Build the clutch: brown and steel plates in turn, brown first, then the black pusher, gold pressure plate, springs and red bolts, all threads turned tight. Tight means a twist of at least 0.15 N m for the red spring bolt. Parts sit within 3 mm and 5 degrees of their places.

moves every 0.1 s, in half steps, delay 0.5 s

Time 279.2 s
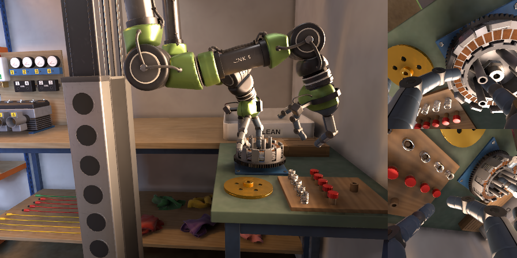C512 R571543425500587549439461569063t500466646i512501642m488590639e475498418 L542558458504599486563508577076t500549645i512502639m488409638e483498526

L498502500498500498500
hold
Lt500499500
Lt500499501
Lt500498501
hold
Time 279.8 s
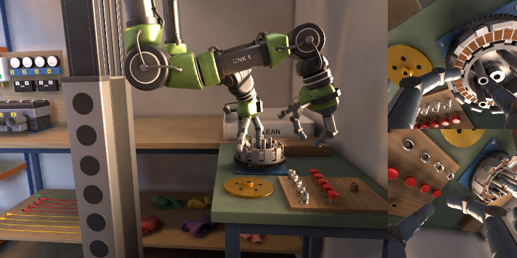C512 R571543425500587549439461569063t500466646i512501642m488590639e475498418 L542558458505599487563508577076t500549645i512502639m488409638e483498526

hold
Lt500498500
L498500498498502502500
L498500496t500498499
L497500494496502502500
L497500494496500502500t500497499
L497498494495500505500
L497498494t500495500
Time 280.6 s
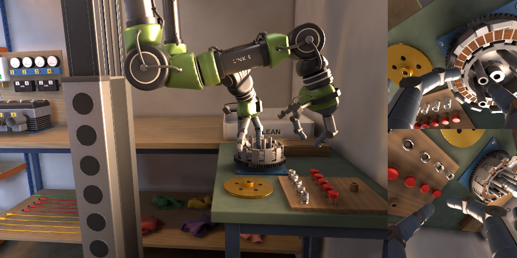C512 R571543425500587549439461569063t500466646i512501642m488590639e475498418 L543558458506599486563507577076t500549646i512502639m488409638e483498526

L497498492495500505500t500493501
Lt500494502
L497500494496500502500t500496503
hold
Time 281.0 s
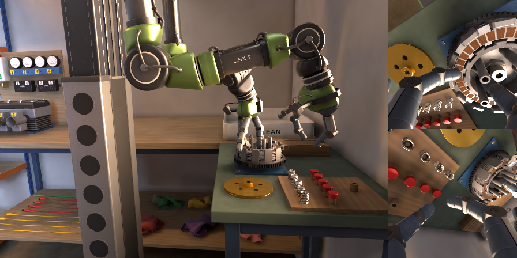C512 R571543425500587549439461569063t500466646i512501642m488590639e475498418 L543558458504599485563509577077t500550645i512502639m488409638e483498526

L498500500500500500500t500495502
L498504500t500494500
Lt500494499
hold
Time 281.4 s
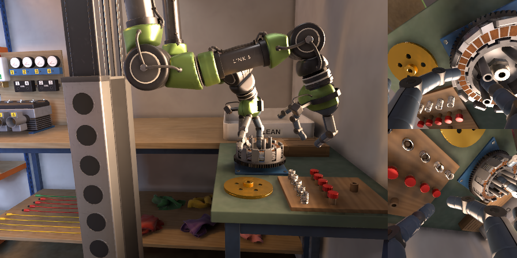C512 R571543425500587549439461569063t500466646i512501642m488590639e475498418 L542557457502598483563512577076t500549645i512502639m488409638e483498525

hold
hold
L496502499496502502500
L496500499
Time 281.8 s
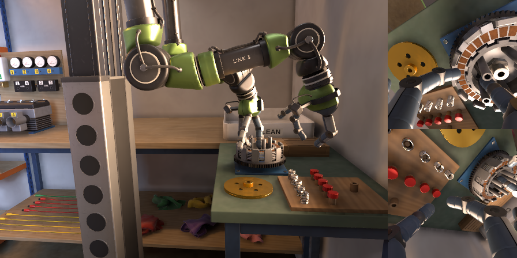C512 R571543425500587549439461569063t500466646i512501642m488590639e475498418 L543557457503599484563511577076t500548647i512502639m488409638e484498525

L498494500496502502500
L498490500t500495500
L501488504
L501486506500502500500
L501490506
